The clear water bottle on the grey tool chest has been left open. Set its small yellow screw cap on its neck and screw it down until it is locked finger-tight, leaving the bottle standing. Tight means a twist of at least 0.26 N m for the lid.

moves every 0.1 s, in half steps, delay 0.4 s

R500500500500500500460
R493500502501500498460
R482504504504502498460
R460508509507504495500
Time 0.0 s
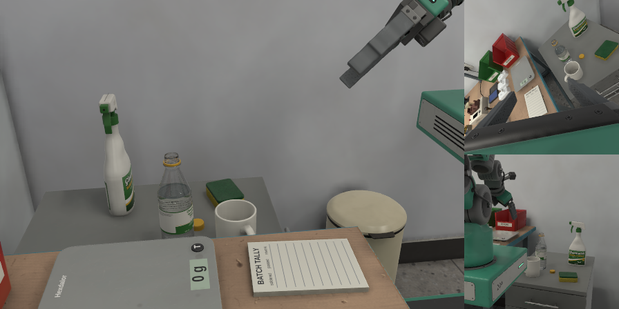C525 R545548418426565480514543589110e677467455

R438516515511504493460
R413522520513506490500
R396528522513506490500
R386532525515508491500
R385536527515508491500
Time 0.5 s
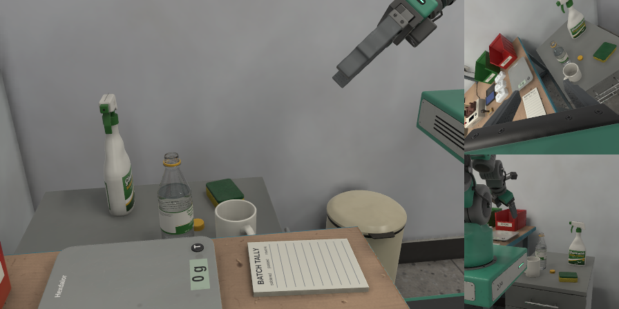C525 R540549419428567483516541590087e673465454

R386540525515508491500
R389544525515508491500
R389548525516508492500
R391552526516508492500
R392556524515508491500
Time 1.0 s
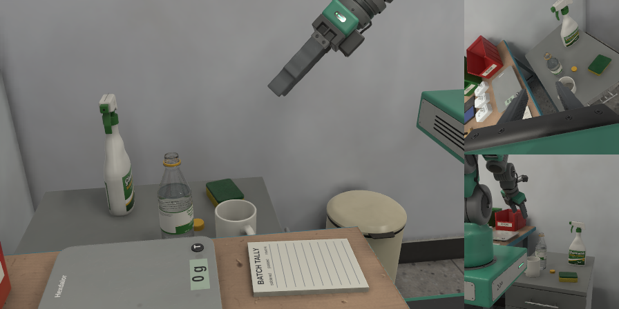C525 R516556425433574494524528593061e644460446

R395560524515508491500
R401562522516506492500
R411564522516506492500
R427558519515506494500
R443552514512506494500
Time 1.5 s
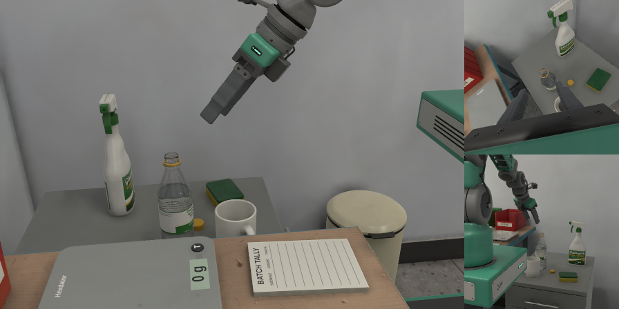C525 R490568431440580507531515594061e614467439

R461538508508504496500
R475526506506504499500
R485514503
hold
hold
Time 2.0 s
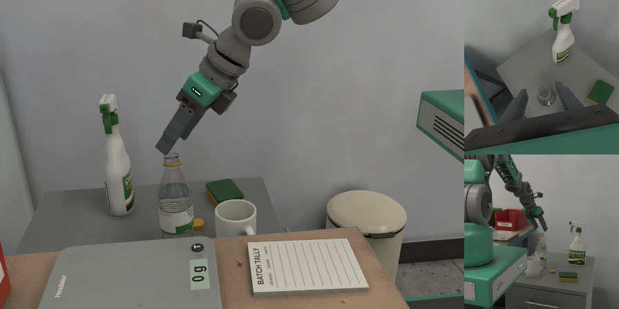C525 R472582435446582519536502593061e591483434

hold
R502502501
R502512501e500514500
R502526501e500530500
R500538500e500542500
R500536500e500538500
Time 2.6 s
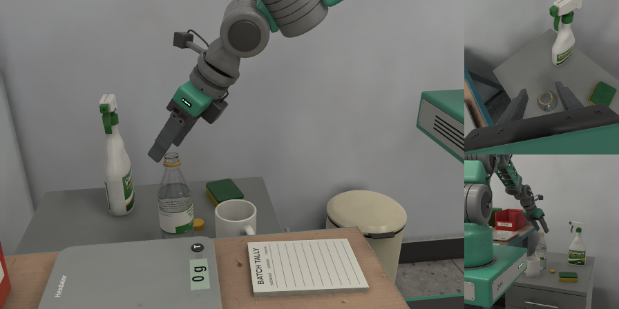C525 R470585435446582521537500593061e587488433

R500522500
hold
hold
hold
hold
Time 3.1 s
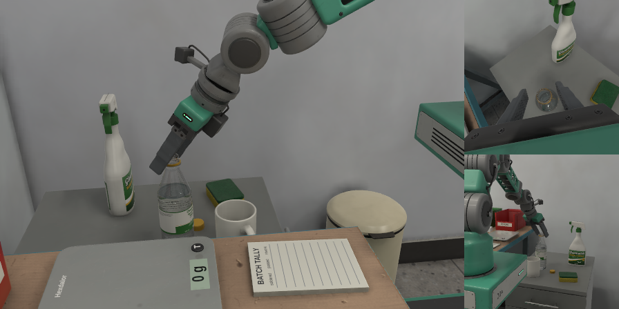C525 R470592435447582521537500593061e588494433

hold
R506502499
R508502499500500500497
R508502499
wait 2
R500500500500500500497
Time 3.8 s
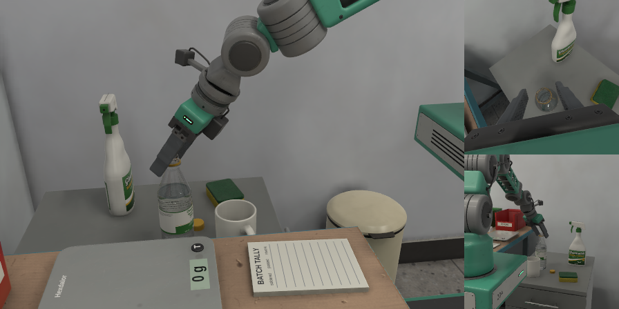C525 R470592435446582521537500593061e588495433

hold
R500498500500500500497
hold
R500498500500500500497
hold
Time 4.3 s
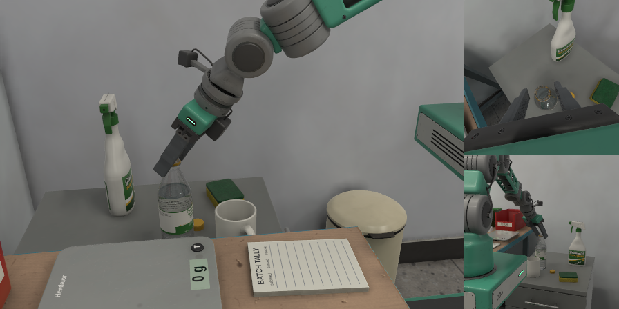C525 R471592435446582521537500593055e588494433

R500500500500500500497
hold
R500500500500500500497
hold
R500500500500500500497
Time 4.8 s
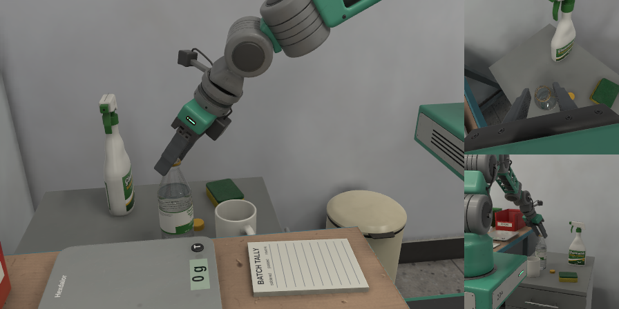C525 R471592435446582521537500593049e588494433

hold
R502500501500500500497
hold
R500500500500500500497
R500500500
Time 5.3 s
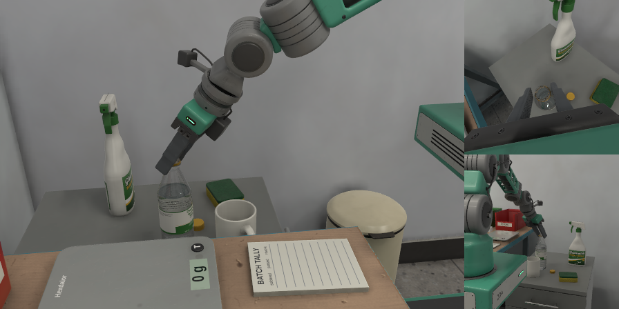C525 R471592435447582521537500593040e588494433

R500500500500500500497
hold
R500500500500500500497
hold
R500500500500500500497
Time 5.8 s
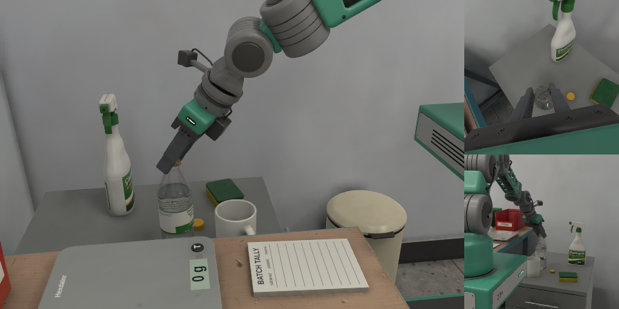C525 R471592435447582521537500593034e588494433

hold
R500500500500500500497
hold
hold
R500496500
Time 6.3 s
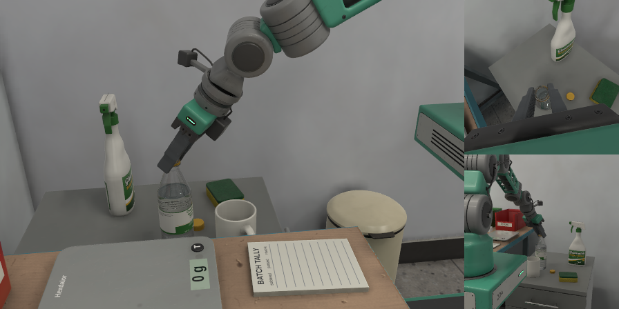C525 R471592435447582521537500593027e588494433

R500492500
R504488498
R507484498
R513486493
R519492492
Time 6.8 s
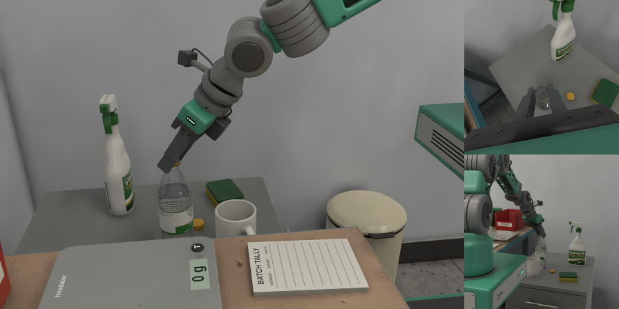C525 R471592435447582521537500593027e588494433

R523492490
R525494491
R525500491
R519504492
R513504493
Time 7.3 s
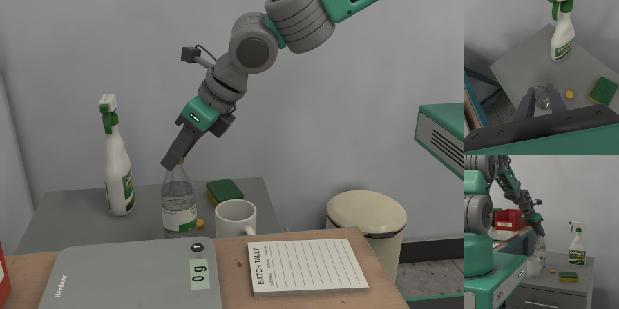C525 R473591434447582521537500593027e590492432

R509504495
R505506497
R503506500
hold
hold
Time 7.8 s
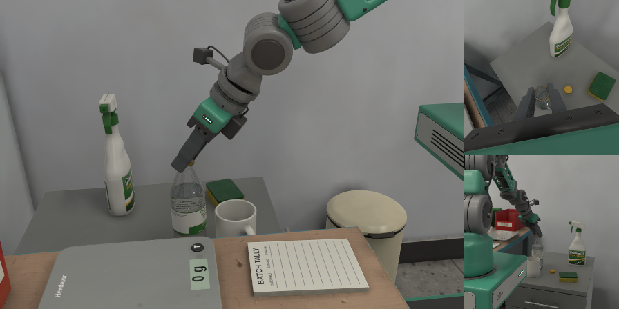C525 R478591433446582521537500593027e593490432

hold
hold
R500502500500500500525
hold
hold
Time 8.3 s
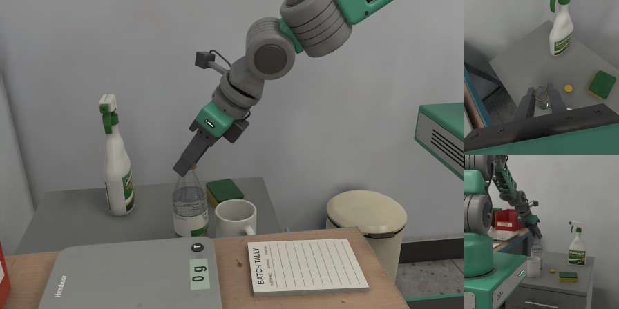C525 R478592432447582521537500593027e593490432

hold
hold
hold
hold
hold
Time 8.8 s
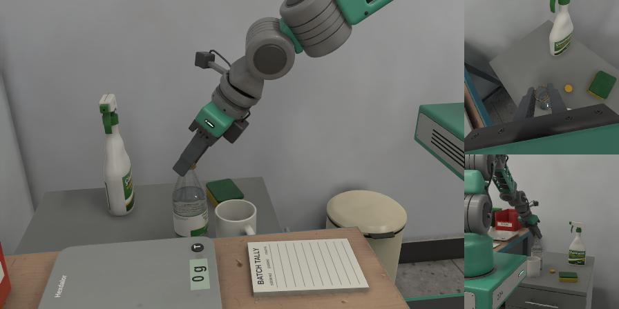C525 R478592432447582521537500593027e593490432

hold
hold
R503486500
R506468499
R510436510494506498500
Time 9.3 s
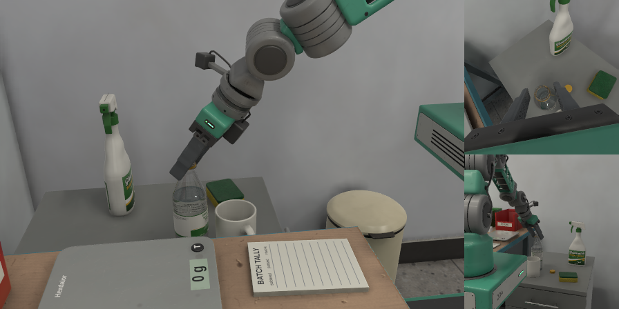C525 R478593432447582521537500593052e593490432

R511424529486516492500
R503452561474532485500
R498504583463548479500
R495554590460558473500
R496580583461562472500
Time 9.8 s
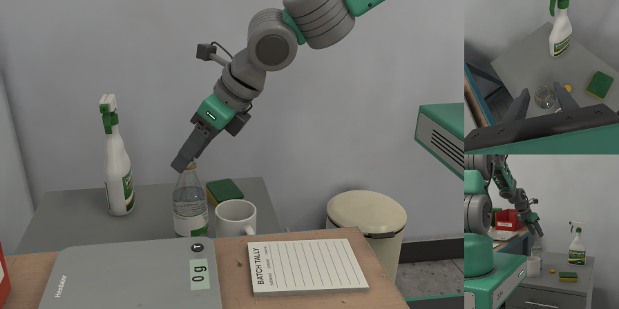C525 R479587432447582521538501592052e595487432

R499598563465564470500
R501604547469564471500
R503596528474566469500
R506580515478564470500
R506558505484552475500
